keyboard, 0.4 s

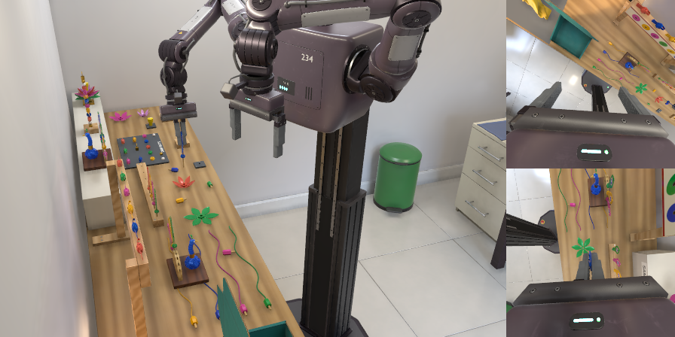R -228 784 1534, 10 94 -32, -95 0 -30, 4. L 8 524 1021, 0 100 0, -73 0 68, 110. Base. Camera 1083, 0 50 87, 100 0 0

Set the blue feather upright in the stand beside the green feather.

R> d28 r10 s91 x4
